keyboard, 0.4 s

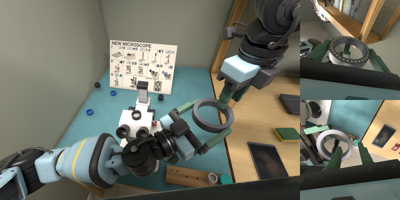R 201 257 240, 2 100 1, 89 -2 46, 42. L 158 299 220, 87 -18 46, -46 1 89, 99. Base. Head -6 47. Camera 646, 0 73 68, 100 0 0

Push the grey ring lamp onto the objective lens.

R> r26 s1 L> x9
